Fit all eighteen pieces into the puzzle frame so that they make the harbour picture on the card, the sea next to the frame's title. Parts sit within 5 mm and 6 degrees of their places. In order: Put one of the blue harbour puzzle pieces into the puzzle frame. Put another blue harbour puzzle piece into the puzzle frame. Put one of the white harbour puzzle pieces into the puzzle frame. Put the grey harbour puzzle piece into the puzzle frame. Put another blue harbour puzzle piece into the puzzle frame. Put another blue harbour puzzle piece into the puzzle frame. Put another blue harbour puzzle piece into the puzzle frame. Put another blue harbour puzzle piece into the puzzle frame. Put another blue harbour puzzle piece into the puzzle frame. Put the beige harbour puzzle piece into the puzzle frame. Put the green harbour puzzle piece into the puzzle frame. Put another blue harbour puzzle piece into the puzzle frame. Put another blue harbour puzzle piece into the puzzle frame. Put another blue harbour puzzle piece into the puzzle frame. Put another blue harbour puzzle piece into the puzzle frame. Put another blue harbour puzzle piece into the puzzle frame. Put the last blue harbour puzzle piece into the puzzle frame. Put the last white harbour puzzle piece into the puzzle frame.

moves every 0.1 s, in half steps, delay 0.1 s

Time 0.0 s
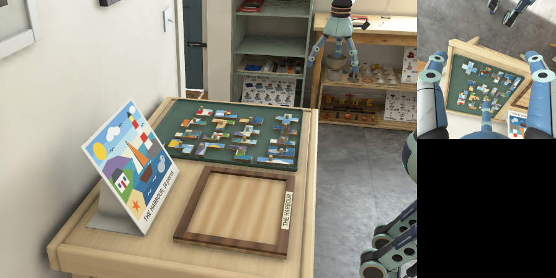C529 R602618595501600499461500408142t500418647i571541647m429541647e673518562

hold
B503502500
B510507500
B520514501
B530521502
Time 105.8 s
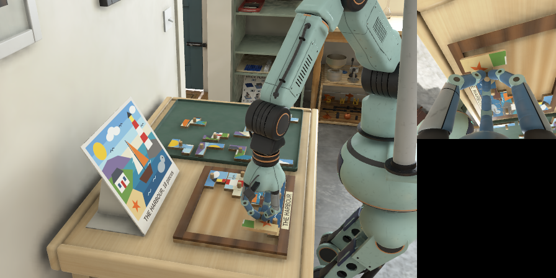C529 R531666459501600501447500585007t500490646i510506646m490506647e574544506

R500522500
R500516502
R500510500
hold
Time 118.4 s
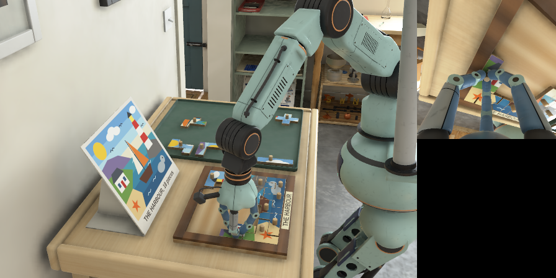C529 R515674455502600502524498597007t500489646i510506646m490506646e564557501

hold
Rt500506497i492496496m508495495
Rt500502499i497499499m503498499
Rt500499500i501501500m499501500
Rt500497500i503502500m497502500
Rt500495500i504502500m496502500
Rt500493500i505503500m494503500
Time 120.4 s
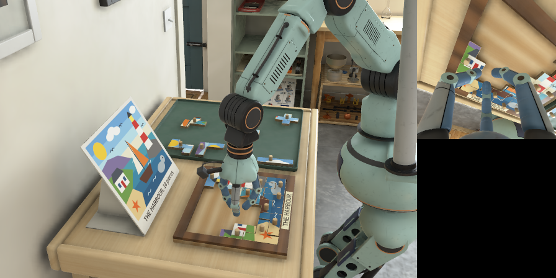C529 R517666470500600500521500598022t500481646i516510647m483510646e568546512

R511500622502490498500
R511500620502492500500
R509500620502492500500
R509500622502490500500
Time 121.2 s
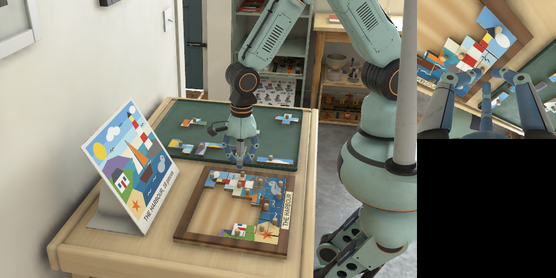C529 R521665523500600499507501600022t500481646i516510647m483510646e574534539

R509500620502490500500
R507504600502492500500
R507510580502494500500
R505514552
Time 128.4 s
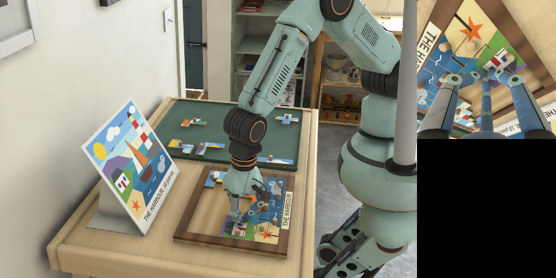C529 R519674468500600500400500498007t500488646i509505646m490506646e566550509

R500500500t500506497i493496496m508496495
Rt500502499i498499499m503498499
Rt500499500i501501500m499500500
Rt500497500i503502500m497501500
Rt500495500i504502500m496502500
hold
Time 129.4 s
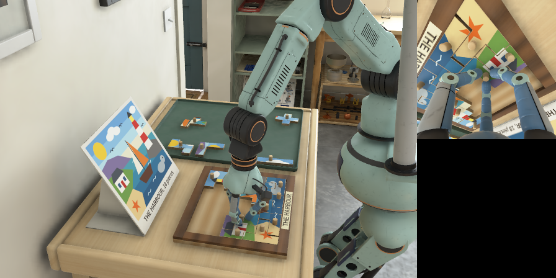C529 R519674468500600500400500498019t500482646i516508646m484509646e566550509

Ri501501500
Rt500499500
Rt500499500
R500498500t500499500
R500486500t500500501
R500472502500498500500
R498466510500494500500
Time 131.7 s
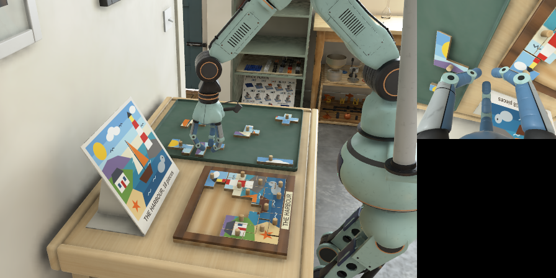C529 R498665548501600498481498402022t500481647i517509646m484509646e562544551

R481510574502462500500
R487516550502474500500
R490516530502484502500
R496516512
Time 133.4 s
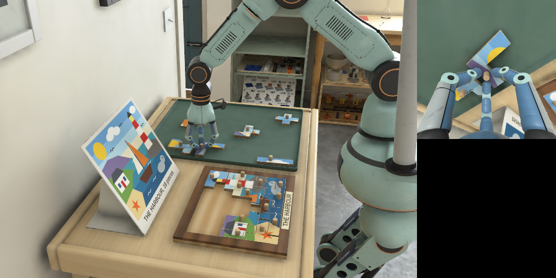C529 R493676563501600500508499400022t500481647i517509646m484509646e555552557

hold
Rt500506500
Rt500505500i496498500m504498500
Rt500505500i496498500m504498500
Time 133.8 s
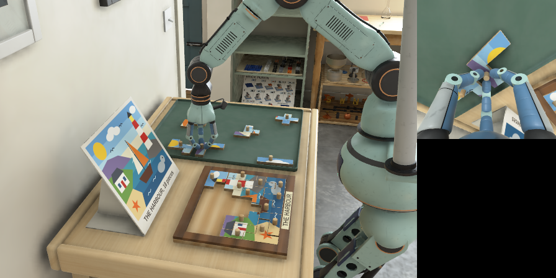C529 R493676563501600500508499400011t500488647i513507646m488507646e555552556

Rt500506500i496498500m504498500
Rt500502499i498499499m502499499
Rt500505497i494497497m506497497
Rt500508495i490494494m510494494
Rt500509495i489493493m511493493
hold
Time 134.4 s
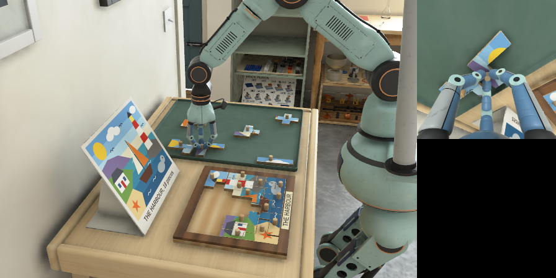C529 R493676563501600500508499400007t500490647i511507646m489506646e555552556

hold
R500484500i490494494m510494494
R500468498500502500500
R500458492500508502500
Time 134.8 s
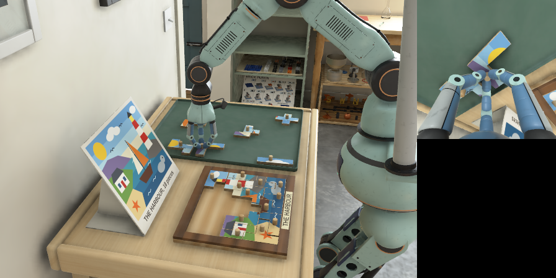C529 R493674563501600500508499400007t500490647i511506646m490506646e556551556

R502456484500514502500
R504460470500528502500
R505470454500544502500
R507484434500560500500
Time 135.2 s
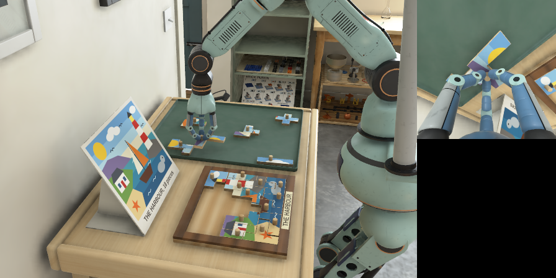C529 R494665559499600500496500400007t500490647i511506646m490506646e560546554

R509496422498572500500
R509500416498578500500
R509500416498580500500
R509500416498580500500
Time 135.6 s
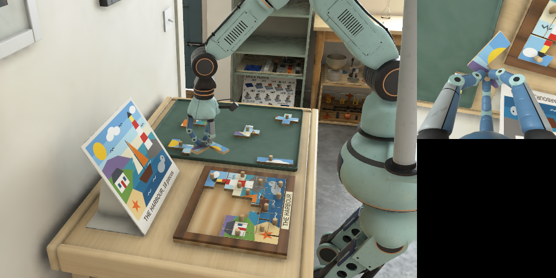C529 R495663543499600501448500415007t500490647i511506646m490506646e562543547

R509500416498578500500
R509500416498578500500
R509500416498580500500
R509500416498580500500
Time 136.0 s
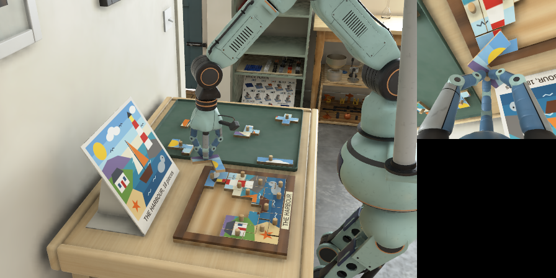C529 R497663525499600501409500459007t500490646i511506646m490506646e562543538

R509500416498580500500
R509500416498580500500
R509500418498578500500
R509498416498580500500
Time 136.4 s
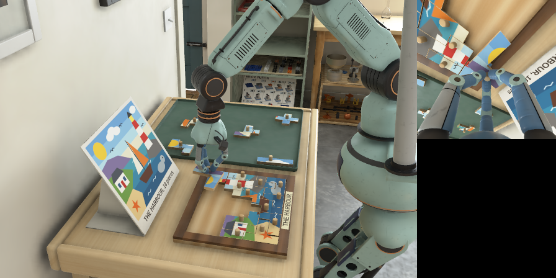C529 R499663504500600502403500526007t500490646i511506646m490506646e562546527

R509500416498580500500
R509500416498580500500
R509500416498580500500
R509500416498578500500
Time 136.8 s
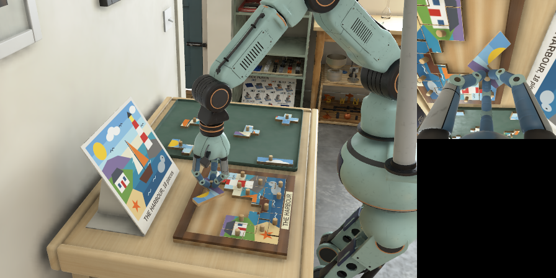C529 R501663488501600501429500571007t500490646i511506646m490506646e562548521

R509500418498576500500
R507504432498566500500
R507506446500552500500
R506510464500536500500
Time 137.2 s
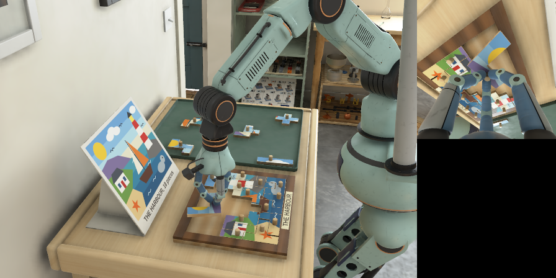C529 R503664469502600501482499598007t500490646i511506646m490506646e562553510

R502516480498520500500
R500522490498508500500
R500524496
R500522500
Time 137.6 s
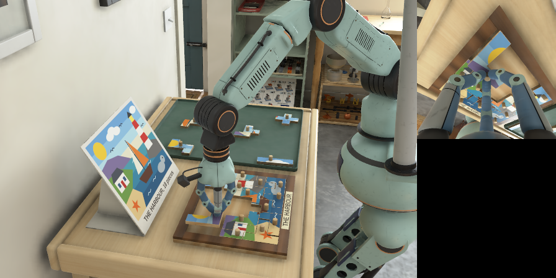C529 R504668465502600500496500600007t500490646i511506646m490506646e561556508

R500516502
R500508500
hold
hold
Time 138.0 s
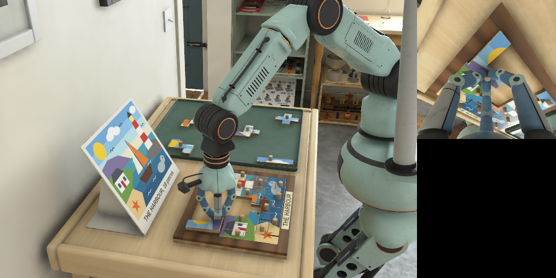C529 R504671465502600500495500600007t500490646i511506646m490506646e560557508

hold
R500502500500502502500
R500504502500504504500
R500506502
R500508500
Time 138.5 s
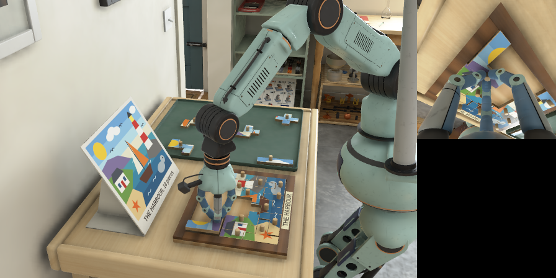C529 R504671465500600500497500600007t500490646i511506646m490506646e560557508

R500512500
R500512500i489495494m510495494
R500510498
R500506496
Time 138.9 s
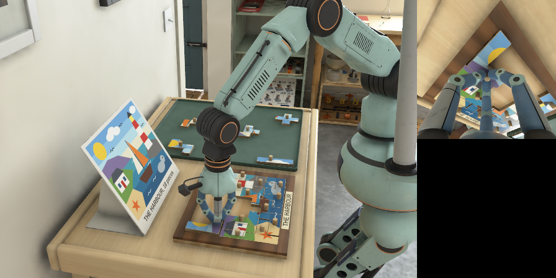C529 R504673465500600500497500600007t500490646i510506646m489506646e559558507

R500504496
hold
hold
R502502498
R502502498500498500500
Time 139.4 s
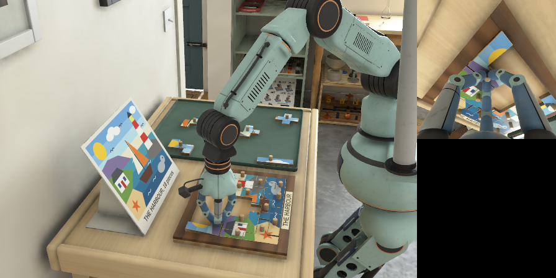C529 R504674465500600500497500600007t500491646i510507646m489507646e559559507

hold
Rt500505497i493496496m508495495
Rt500502499i497498499m503498499
Rt500499500i501500500m499501500
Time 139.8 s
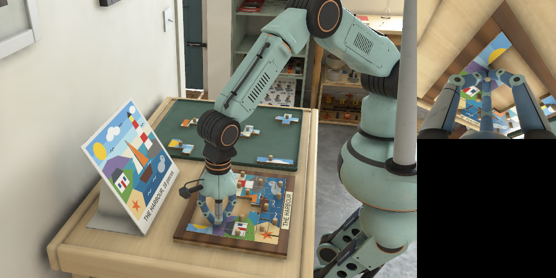C529 R504674465500600500496500600007t500491646i510507646m489507646e559559507

R500500498t500497500i502502500m497502500
Rt500495500i504503500m496503500
Rt500492500i506503500m494503500
Ri505502500m497502500
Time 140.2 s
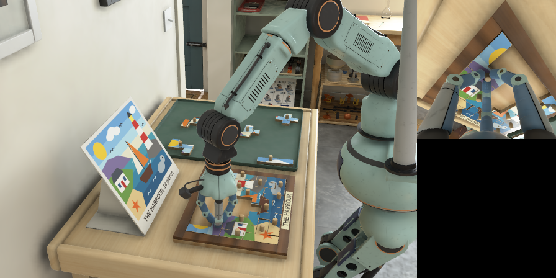C529 R504674464500600500496500600015t500486646i514509646m486509646e559559506

Ri502500500m498500500
hold
hold
R500486500
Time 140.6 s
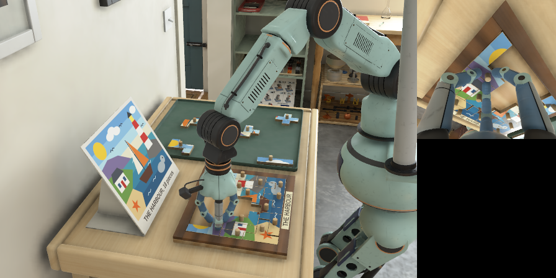C529 R504674464500600500496500600022t500481646i517510646m483509646e559559506

R500472502
R500466510
R498468522
R494474542
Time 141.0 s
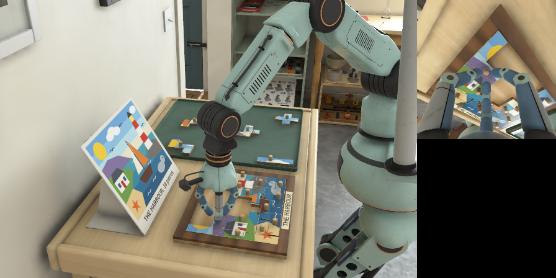C529 R504668467500600500496500600022t500481646i517510646m483509646e561555509

R491482564
R487492588498500498500
R485498604
R483500612
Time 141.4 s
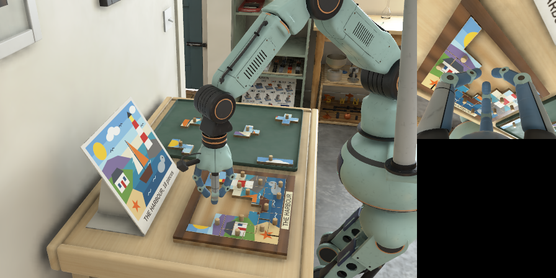C529 R501665484500600499496501600022t500481646i517510646m483509646e561549519

R481500614502500500500
R477500612
R475500610
R473500610
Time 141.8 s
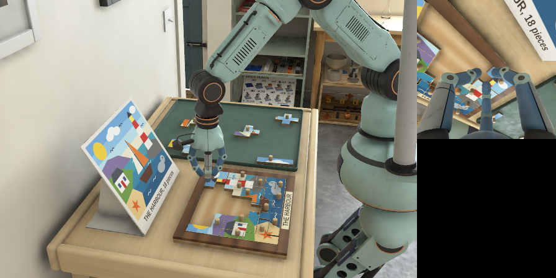C529 R497665509500600499496501600022t500481646i517510646m483509646e560547531

R471500608
R467500606
R465500608
R463500608
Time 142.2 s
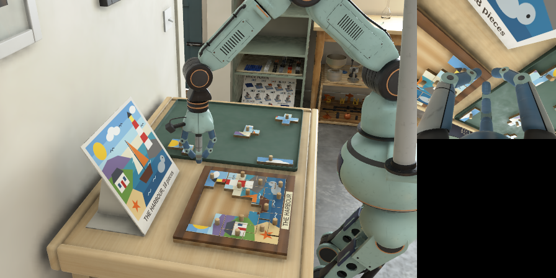C529 R491665530500600499496501600022t500481646i517510646m483509646e558547540

R459500606
R457502604502502500500
R457502602
R463504586
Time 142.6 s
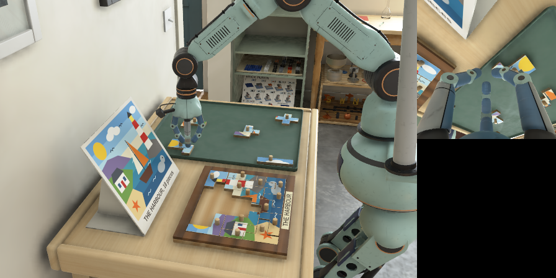C529 R482665553501600499497501600022t500481646i517510646m483509646e554552550

R471508568
R481514544
R488518526
R494516512
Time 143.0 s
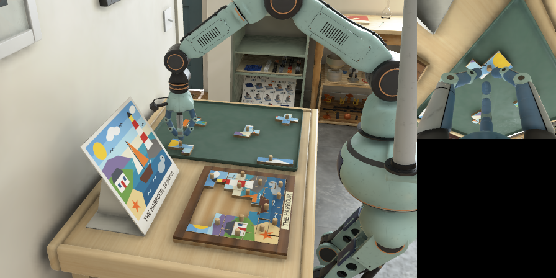C529 R476668567501600499497501600022t500481646i517510646m483509646e550559557

R498514502
hold
R500502500
R500500500
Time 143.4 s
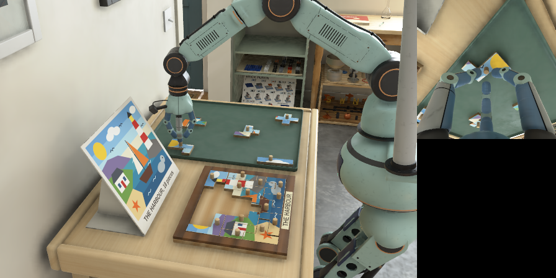C529 R476670568500600499497501600022t500481646i517510646m483509646e549561558

hold
R500502500
R500512500
R500524498
R500528498
R500524500
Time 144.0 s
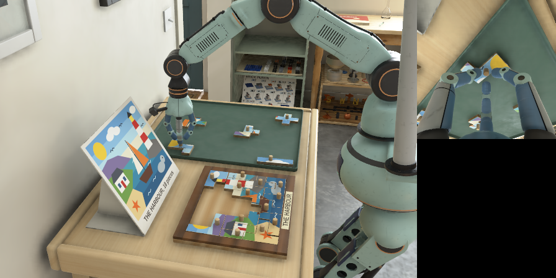C529 R476673567500600499497501600022t500481646i517510646m483509646e548563558

R500514500
hold
hold
Rt500505500i496498500m504498500
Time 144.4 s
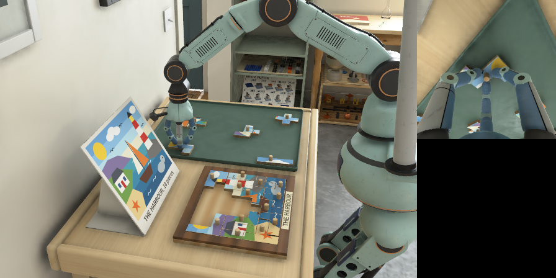C529 R476676567500600499497501600022t500481646i517510646m483509646e547564558

hold
Rt500505500i496498500
Rt500505500i496498500m504498500
Rt500505500i496498500
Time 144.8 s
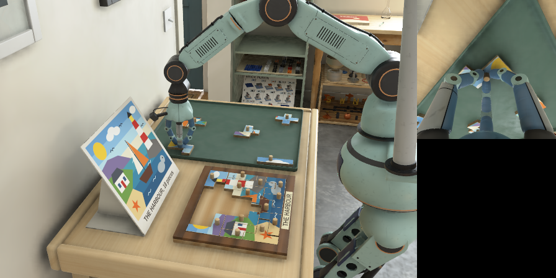C529 R476676567500600499497501600013t500486646i513508646m487507646e547564558

Rt500505500i496498500m504498500
Rt500501500i500499500m501500500
Rt500503498i496497497m505497497
Rt500506496i492495495m509495495
Rt500509495i489494493m511493493
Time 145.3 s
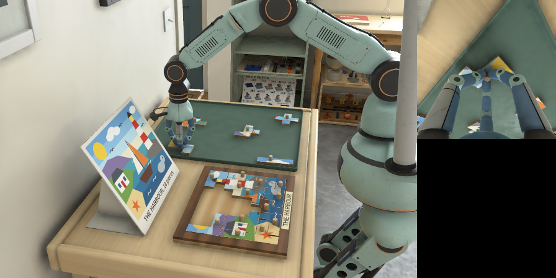C529 R476676567500600499497501600009t500489647i511507647m488507647e547564558

Rm510494494
hold
Ri490495495
hold
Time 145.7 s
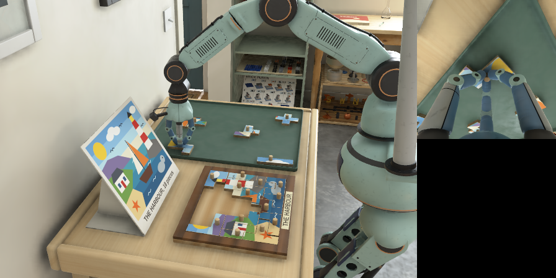C529 R476676567500600499497501600007t500490646i510506646m489506646e547564558

hold
R500484500
R502468498500498500500
R506458490500494500500
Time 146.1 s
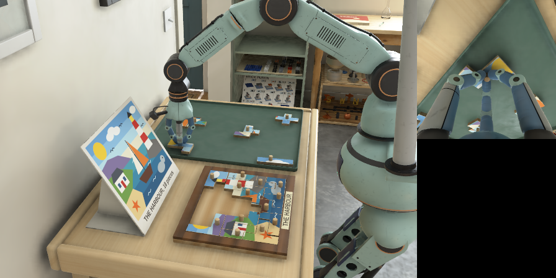C529 R476674567500600499497501600007t500490646i510506646m489506646e548563558

R510456480500490500500
R516460462500480500500
R525470442500470500500
R533484418500460500500
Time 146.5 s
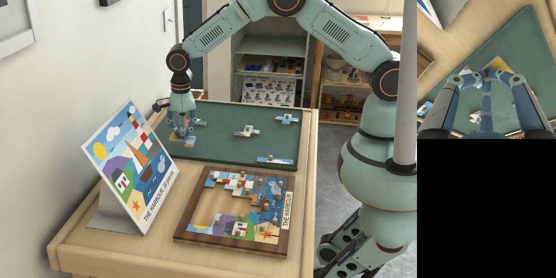C529 R479665561500600499485500599007t500490646i510506646m489506646e552557556

R539494400500452498500
R541500392500446498500
R539500392498446500500
R537500388498446500500
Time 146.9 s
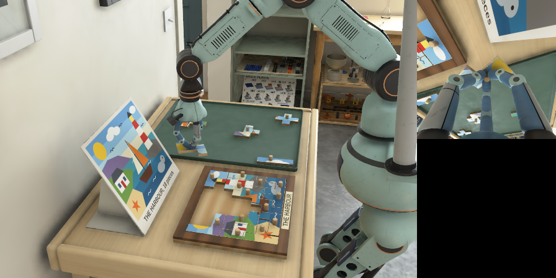C529 R487664539500600500450500587007t500490646i510506646m489506646e556550546

R533500388500446498500
R529500390500446498500
R525500388498446500500
R521500386498448500500
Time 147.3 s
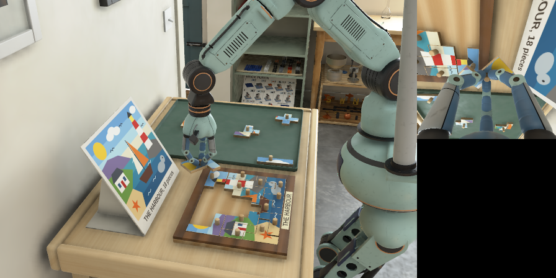C529 R494664515501600500420500559007t500490646i510506646m489506646e559547535

R519500384500446500500
R515500386500446498500
R513500388500448498500
R509502404498458500500
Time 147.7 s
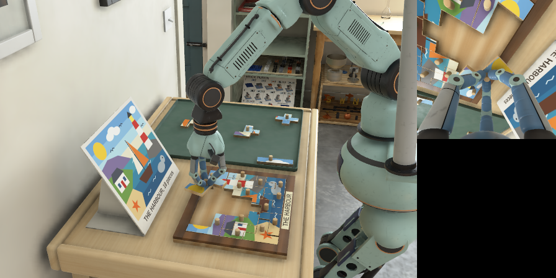C529 R497664490501600501402501522007t500490646i510506646m489506646e560549523

R507506424498466500500
R505512450498476500500
R504516470498486500500
R500520488
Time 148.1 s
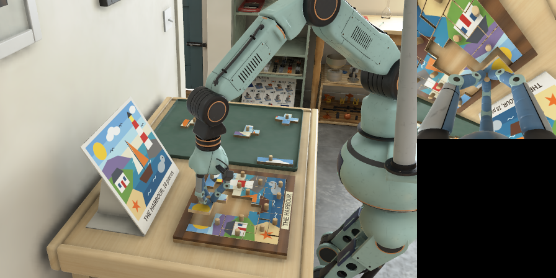C529 R499666475501600500400501499007t500490646i510506646m489506646e560554514

R500524496
R500522500
R500518500
hold
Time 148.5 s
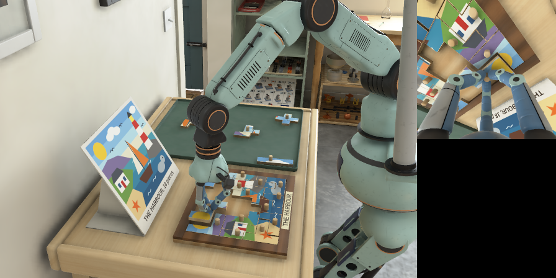C529 R499670474501600500400501498007t500490646i510506646m489506646e558556512

hold
hold
hold
R500502502500498500500
R500504502502498498500
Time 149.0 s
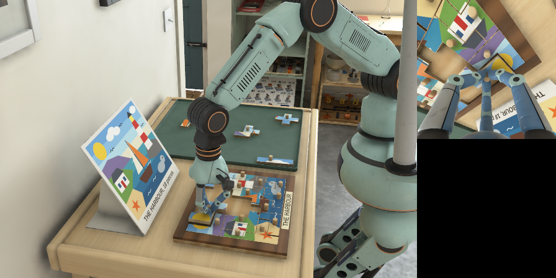C529 R499671474501600500400501498007t500490646i510506646m489506646e558557512

R500506500502498498500
R500508500m509493495
R500510500
R500512500
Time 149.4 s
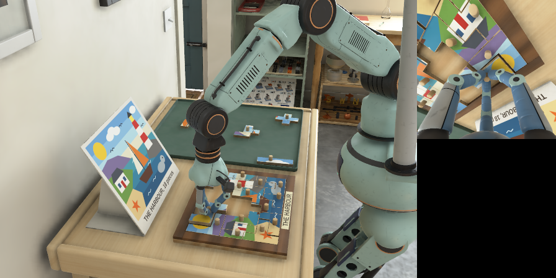C529 R499672474502600501400502497007t500490646i510506646m489506646e557558512

R500510498
R500506496
R500504496
hold
